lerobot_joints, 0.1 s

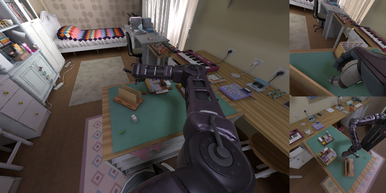R joints 85 59 -94 91 46 -72 112, 592 -357 166, 29 14 -95, 45 -89 1, 21, tips 12 22 105, 20 56 105, 5 56 105, -8 33 55, -18 33 50. Torso joints 665. Base. Head -38 46. Camera 114 -53 601, 55 -43 -72, -62 -79 0
{"j1.pos": 84.9, "j2.pos": 59.1, "j3.pos": -94.4, "j4.pos": 91.2, "j5.pos": 45.6, "j6.pos": -72.1, "j7.pos": 112.2, "grip.pos": 27, "thumb_x.pos": 12.0, "thumb_y.pos": 22.1, "thumb_z.pos": 104.6, "index_x.pos": 19.6, "index_y.pos": 55.9, "index_z.pos": 105.1, "middle_x.pos": 5.4, "middle_y.pos": 56.4, "middle_z.pos": 105.4, "ring_x.pos": -7.9, "ring_y.pos": 33.3, "ring_z.pos": 55.3, "little_x.pos": -17.9, "little_y.pos": 33.0, "little_z.pos": 50.1, "t1.pos": 664.8, "forward.pos": 0.0, "left.pos": 0.0, "turn_left.pos": 0.0, "pan.pos": -38.1, "tilt.pos": 46.0}

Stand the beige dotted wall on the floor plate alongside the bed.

{"j1.pos": 84.5, "j2.pos": 50.1, "j3.pos": -95.5, "j4.pos": 84.2, "j5.pos": 45.4, "j6.pos": -74.6, "j7.pos": 118.1, "grip.pos": 27, "thumb_x.pos": 12.1, "thumb_y.pos": 21.9, "thumb_z.pos": 104.6, "index_x.pos": 19.6, "index_y.pos": 55.9, "index_z.pos": 105.0, "middle_x.pos": 5.4, "middle_y.pos": 56.5, "middle_z.pos": 105.4, "ring_x.pos": -8.0, "ring_y.pos": 33.3, "ring_z.pos": 55.4, "little_x.pos": -17.5, "little_y.pos": 33.2, "little_z.pos": 49.9, "t1.pos": 666.5, "forward.pos": -0.1, "left.pos": 0.0, "turn_left.pos": 0.0, "pan.pos": -38.1, "tilt.pos": 46.0}
